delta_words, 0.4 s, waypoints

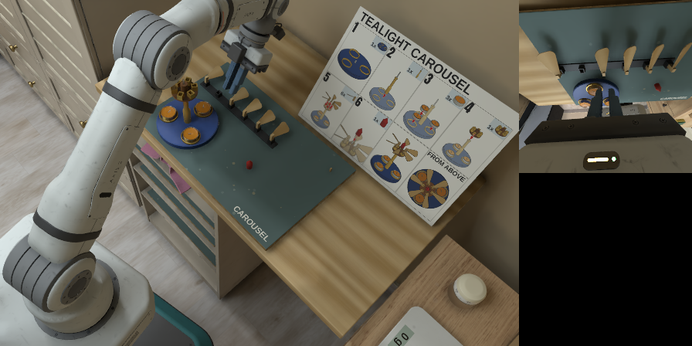R -13 843 754, -34 88 -34, 72 0 -70, 11. Camera 938, 6 85 52, 100 -7 0

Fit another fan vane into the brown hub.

R right 2 down 21 away 2 cw 2
